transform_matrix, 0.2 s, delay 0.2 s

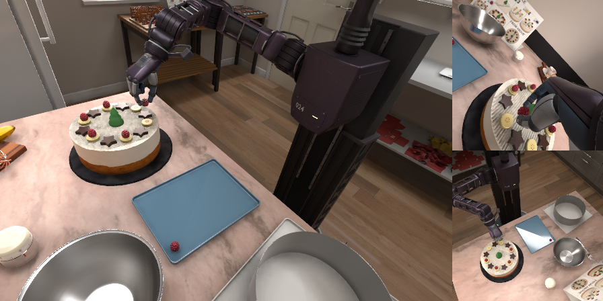R 545 -218 177, 4 1 -100, 98 22 4, 8, tips 12 24 104, 13 53 105, 6 37 61, -8 34 54, -18 33 49. Base. Camera 705 366 527, -47 -59 -66, -83 54 11
matrix: -0.215 0.976 0.037 0.545 0.977 0.215 0.009 -0.218 0.001 0.038 -0.999 0.177; gripper: 0.008; thumb: 0.012 0.024 0.104; index: 0.013 0.053 0.105; middle: 0.006 0.037 0.061; ring: -0.008 0.034 0.054; little: -0.018 0.033 0.049
base: 0.000 0.000 0.000

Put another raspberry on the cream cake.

matrix: -0.215 0.976 0.028 0.544 0.977 0.215 0.009 -0.219 0.002 0.029 -1.000 0.127; gripper: 0.005; thumb: 0.012 0.026 0.104; index: 0.013 0.051 0.105
